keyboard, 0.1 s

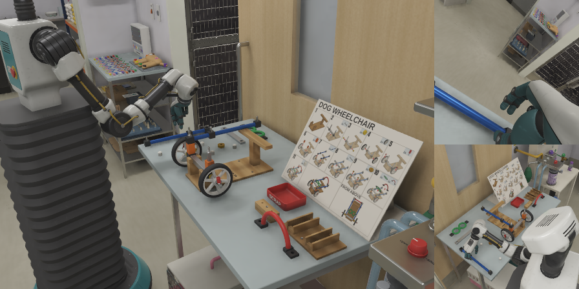R -199 666 1669, 0 100 0, -42 0 91, 34, tips 15 22 124, 24 72 125, 6 72 125, -10 40 66, -21 39 59. Base. Camera 734, -2 42 91, 100 5 0

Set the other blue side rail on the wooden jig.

> a2
